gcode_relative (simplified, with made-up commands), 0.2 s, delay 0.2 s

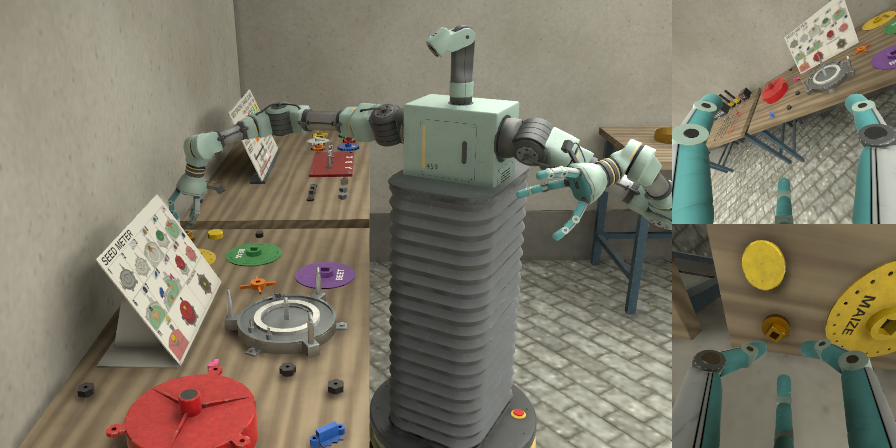R 347 -778 85, 13 -25 -96, 98 17 8, 45, tips 0 -31 147, 26 15 147, -26 15 146. L 364 339 333, 71 -64 -29, -69 -72 -11, 142, tips 0 82 147, 71 -41 147, -71 -41 147. Base. Camera 1769 741 844, -77 -52 -37, -55 84 -3

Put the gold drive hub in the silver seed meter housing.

T1 G91 G1 X0.3 Y-0.7 Z-0.7 A0.3 B0.1 C-0.2 S45.4
T2 G91 G1 X0.2 Y-0.4 Z0.0
